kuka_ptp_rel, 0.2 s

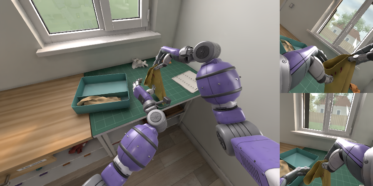R joints 63 26 -8 99 56 -70 14, 619 -151 242, 20 54 -81, 92 16 34, 0, tips 15 32 124, 18 46 124, 5 46 125, -12 47 121. L joints 44 -11 -48 84 -74 -60 145, 587 -108 157, 87 -44 -19, -48 -85 -23, 56, tips 15 -12 124, 21 -83 125, 4 -83 125, -12 -83 121. Torso joints 430. Base. Head -8 45. Camera 167 -11 515, 70 -10 -71, -14 -99 0

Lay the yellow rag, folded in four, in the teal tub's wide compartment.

R: PTP_REL {A1 -0.07, A2 -0.01, A3 0.00, A4 -0.04, A5 0.00, A6 0.05, A7 -0.05}
L: PTP_REL {A1 0.95, A2 0.33, A3 -0.72, A4 -0.78, A5 0.71, A6 -0.65, A7 0.68}
L: GRIP(55.9)
